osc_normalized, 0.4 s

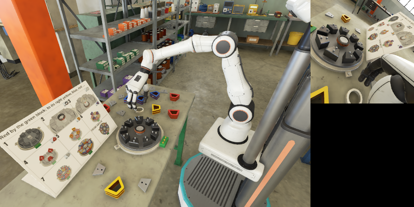R 584 232 53, 0 1 -100, 1 100 1, 74, tips 22 19 177, 34 114 178, 8 114 178, -14 57 94, -30 55 84. Base. Camera -13 841 660, 50 -64 -58, -79 -62 0

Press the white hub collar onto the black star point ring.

[0.010, 0.017, -0.119, -0.007, -0.007, -0.001, 0.05, 0.000, 0.029, 0.000, 0.000, -0.033, 0.000, 0.000, -0.032, 0.000, 0.000, 0.000, 0.000, 0.000, 0.000, 0.000, 0.000, 0.000, 0.000]
